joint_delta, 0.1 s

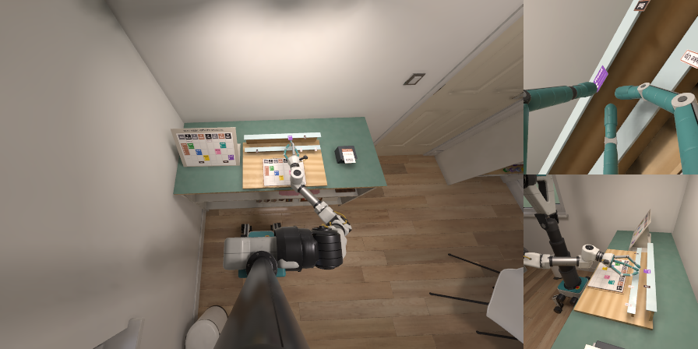R joints 11 34 -42 87 -50 -32 -87, 696 -227 118, 96 1 -29, -29 0 -96, 21, tips 0 -25 198, 11 6 199, -12 7 199. Torso joints 494. Base. Camera 32 -10 1194, 38 -1 -93, -2 -100 0

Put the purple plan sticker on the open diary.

R490465557427320568634501i500500500m500499500
